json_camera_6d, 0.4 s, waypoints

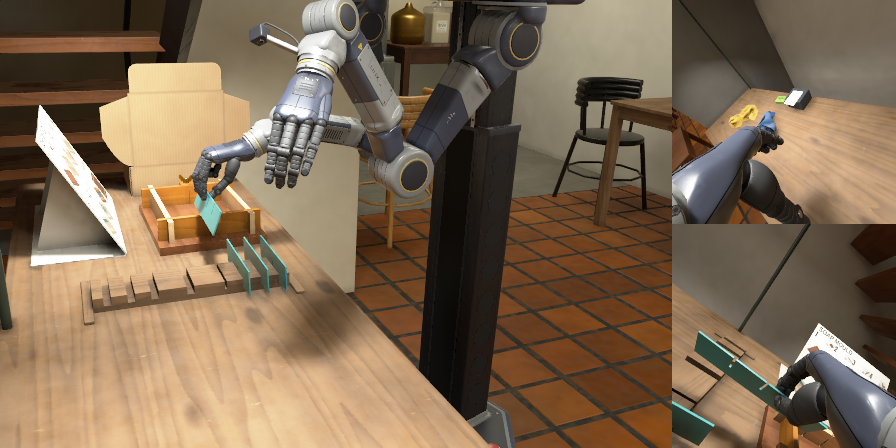R -272 -62 1403, -39 91 12, -83 -29 -47, 0, tips 16 41 123, 22 53 125, 8 52 125, -9 41 58, -20 38 54. L -78 -87 991, -17 91 37, 17 -35 92, 96, tips 15 12 123, 21 -106 124, 4 -106 125, -13 -107 122, -28 -104 102. Base. Camera 1328, 3 -94 -34
{"right": {"position": [-0.272, -0.062, 1.403], "rotation": [0.395, 0.284, -0.873, -0.833, -0.290, -0.472], "gripper": 0.000, "thumb": [0.016, 0.041, 0.123], "index": [0.022, 0.053, 0.125], "middle": [0.008, 0.052, 0.125], "ring": [-0.009, 0.041, 0.058], "little": [-0.020, 0.038, 0.054]}, "left": {"position": [-0.078, -0.087, 0.991], "rotation": [-0.969, -0.225, 0.097, 0.172, -0.346, 0.922], "gripper": 0.096, "thumb": [0.015, 0.012, 0.123], "index": [0.021, -0.106, 0.124], "middle": [0.004, -0.106, 0.125], "ring": [-0.013, -0.107, 0.122], "little": [-0.028, -0.104, 0.102]}, "base": [0.000, 0.000, 0.000]}

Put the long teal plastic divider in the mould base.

{"right": {"position": [-0.324, -0.122, 1.545], "rotation": [0.399, 0.305, -0.865, -0.864, -0.192, -0.466], "gripper": 0.000, "thumb": [0.019, 0.069, 0.109], "index": [0.021, 0.039, 0.118], "middle": [0.005, 0.038, 0.117], "ring": [-0.010, 0.040, 0.058], "little": [-0.020, 0.038, 0.055]}, "left": {"position": [-0.079, -0.086, 0.991], "rotation": [-0.970, -0.225, 0.096, 0.172, -0.346, 0.922], "gripper": 0.096, "thumb": [0.015, 0.012, 0.123], "index": [0.021, -0.106, 0.124], "middle": [0.004, -0.106, 0.125], "ring": [-0.013, -0.107, 0.122], "little": [-0.028, -0.104, 0.102]}, "base": [0.000, 0.000, 0.000]}
